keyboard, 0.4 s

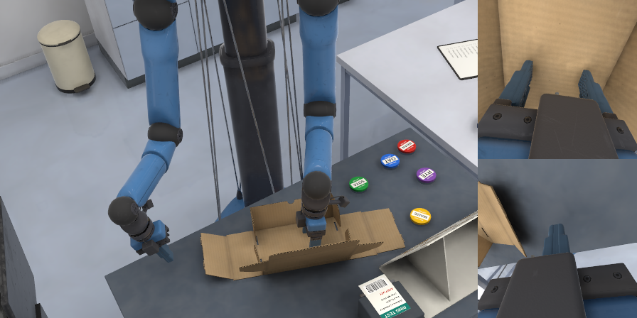R -340 1352 1033, 34 94 4, -93 34 -13, 0. L 57 1396 1089, -10 100 -1, -14 0 99, 70. Base. Camera 1412, -7 69 72, 99 11 0

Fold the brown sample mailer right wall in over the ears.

R> f1 L> a9
